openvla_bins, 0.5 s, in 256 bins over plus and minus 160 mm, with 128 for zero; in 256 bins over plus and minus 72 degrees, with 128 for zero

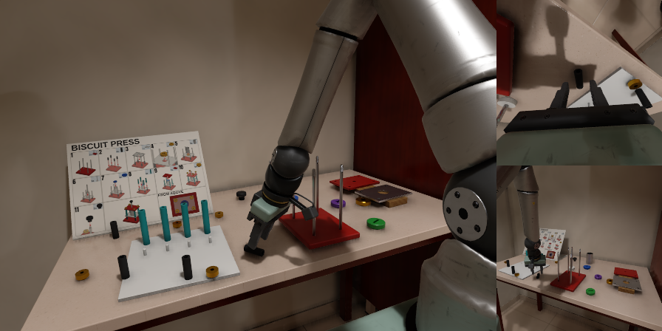R 25 176 695, -28 85 46, -57 24 -79, 40. Base. Camera 387, -6 -97 -24

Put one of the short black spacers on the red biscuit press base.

129 148 133 128 128 128 93 128 128 128
